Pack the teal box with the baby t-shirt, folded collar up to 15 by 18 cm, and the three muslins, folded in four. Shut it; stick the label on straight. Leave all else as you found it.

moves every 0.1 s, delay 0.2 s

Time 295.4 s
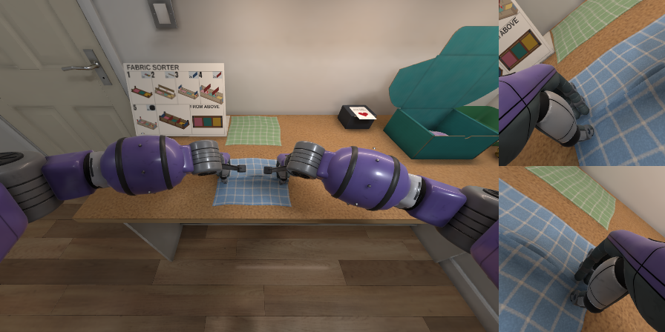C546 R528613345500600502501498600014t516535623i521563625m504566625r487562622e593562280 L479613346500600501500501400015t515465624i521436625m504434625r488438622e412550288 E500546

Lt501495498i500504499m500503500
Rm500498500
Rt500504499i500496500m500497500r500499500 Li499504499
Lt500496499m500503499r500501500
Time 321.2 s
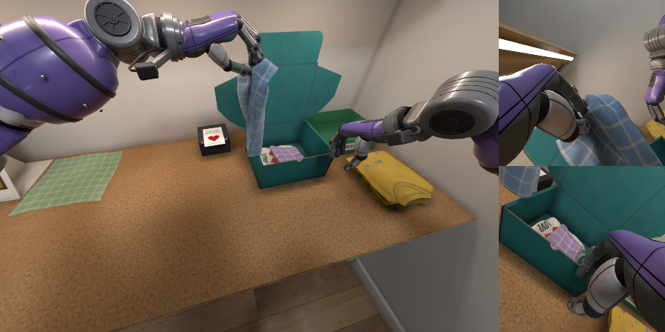C546 R560576330500600501465499594032t515523624i521571625m504570625r487571622e619537253 L502527347565570530430570486000t516458623i521444625m504443625r488449622e401536284 E500546

B514471491
B513473492
B512476493
B511478493
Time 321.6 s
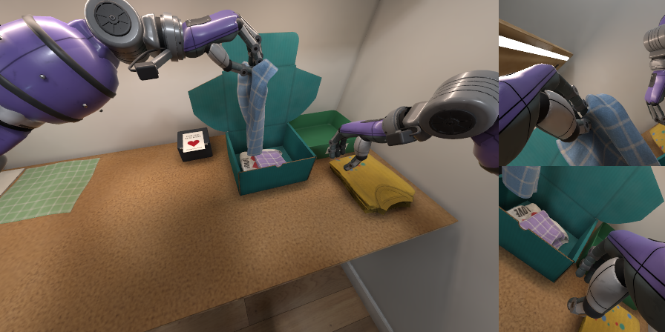C546 R560576330500600501465499594032t515523624i521571625m504570625r487571622e620537253 L502527347565570530430570486000t516458623i521444625m504443625r488449622e401536284 E500546

B510479493
B509482494
B508484495
B507487496
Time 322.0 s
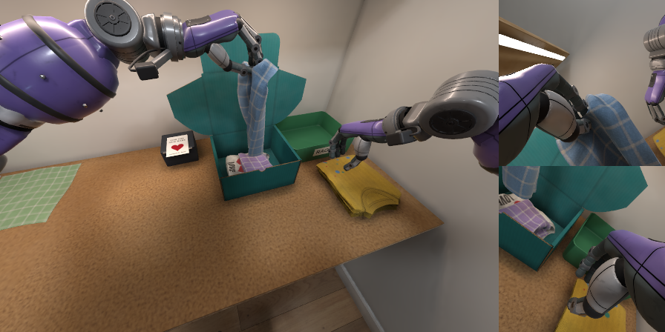C546 R560576330500600501465499594032t515523624i521571625m504570625r487571622e620537253 L502527347565570530430570486000t516458623i521444625m504443625r488449622e402536284 E500546

B506489497
B504491498
B503493498
B502496499
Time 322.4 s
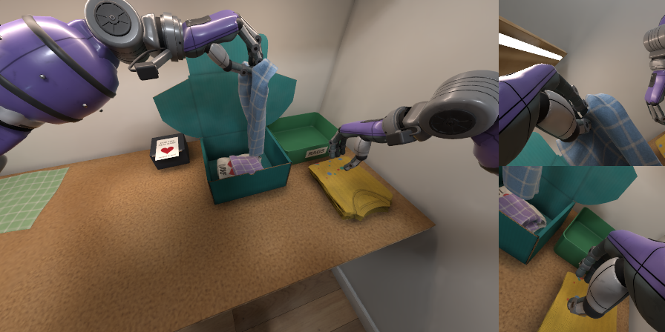C546 R560576330500600501465499594032t515523624i521571625m504570625r487571622e621537253 L502527347565570530430570486000t516458623i521444625m504443625r488449622e403536284 E500546

hold
hold
hold
hold
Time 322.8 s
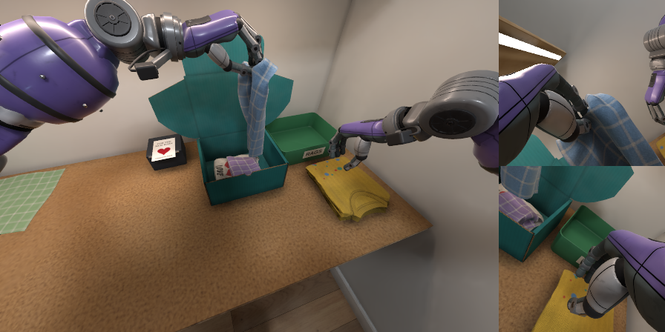C546 R560576330500600501465499594032t515523624i521571625m504570625r487571622e621537253 L502527347565570530430570486000t516458623i521444625m504443625r488449622e403536285 E500546

hold
hold
hold
hold
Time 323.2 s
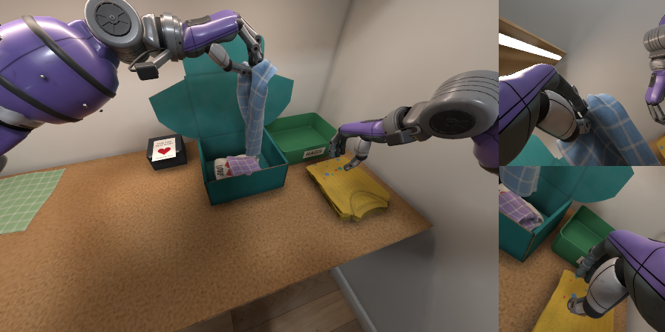C546 R560576330500600501465499594032t515523624i521571625m504570625r487571622e621537253 L502527347565570530430570486000t516458623i521444625m504443625r488449622e403536285 E500546

hold
hold
hold
hold
hold
